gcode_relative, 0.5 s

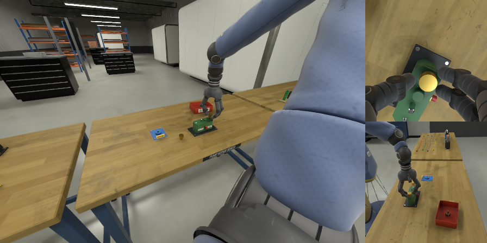R 472 -702 100, 0 -1 -100, -100 -3 0, 31, tips 0 -28 177, 15 26 178, -15 26 178. Camera 114 -73 475, 59 -62 -52, -73 -69 0

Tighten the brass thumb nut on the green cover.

G91 G1 X-0.5 Y2.3 Z0.4 A0.1 B0.4 C53.4 S31.7
